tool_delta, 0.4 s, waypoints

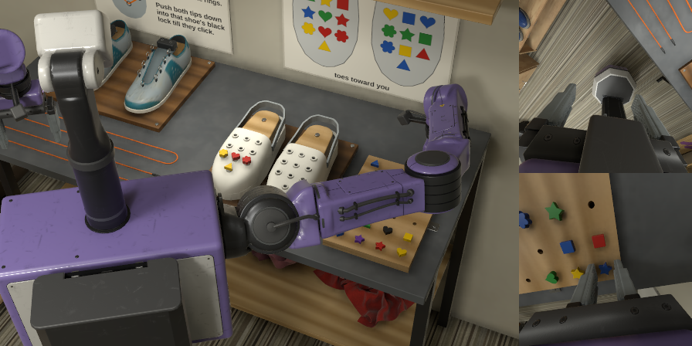R 341 1245 1245, 0 100 0, 44 0 90, 29. L -498 1016 1160, 0 100 0, 99 0 15, 94. Base. Camera 1263, -3 70 71, 100 4 0

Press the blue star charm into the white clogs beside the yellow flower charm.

R500500493501500500471 L500499500 B501500500
